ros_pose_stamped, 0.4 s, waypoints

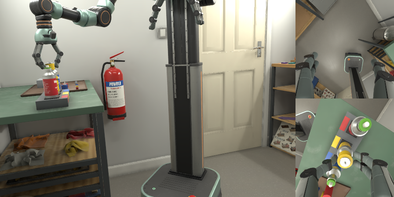R 575 -349 1024, 0 0 -100, 97 -25 0, 39, tips 0 -29 146, 12 28 147, -12 28 147. L 596 233 1135, 0 0 -100, 0 -100 0, 126, tips 0 75 145, 12 -74 147, -12 -74 147. Base. Camera 1282 506 1058, -86 -48 -20, -47 88 -6
right_pose: {position: {x: 0.5746, y: -0.3495, z: 1.0236}, orientation: {x: -0.790, y: -0.613, z: -0.001, w: 0.000}}
right_gripper: {position: 0.0392}
right_thumb: {thumb_x: 0.0000, thumb_y: -0.0287, thumb_z: 0.1456}
right_index: {index_x: 0.0115, index_y: 0.0276, index_z: 0.1470}
right_middle: {middle_x: -0.0115, middle_y: 0.0275, middle_z: 0.1466}
left_pose: {position: {x: 0.5961, y: 0.2330, z: 1.1346}, orientation: {x: -1.000, y: 0.000, z: 0.001, w: 0.000}}
left_gripper: {position: 0.1261}
left_thumb: {thumb_x: 0.0000, thumb_y: 0.0751, thumb_z: 0.1455}
left_index: {index_x: 0.0115, index_y: -0.0741, index_z: 0.1465}
left_middle: {middle_x: -0.0115, middle_y: -0.0741, middle_z: 0.1465}
base: {forward: 0.0000, left: 0.0000, turn_left: 0.000}

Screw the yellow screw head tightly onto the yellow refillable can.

right_pose: {position: {x: 0.5755, y: -0.3511, z: 1.0242}, orientation: {x: -0.450, y: -0.893, z: 0.000, w: 0.001}}
right_thumb: {thumb_x: 0.0000, thumb_y: -0.0280, thumb_z: 0.1455}
right_index: {index_x: 0.0115, index_y: 0.0278, index_z: 0.1469}
right_middle: {middle_x: -0.0115, middle_y: 0.0276, middle_z: 0.1465}
left_pose: {position: {x: 0.5959, y: 0.2331, z: 1.1347}, orientation: {x: -1.000, y: 0.000, z: 0.001, w: 0.001}}
base: {forward: 0.0000, left: -0.0001, turn_left: 0.000}
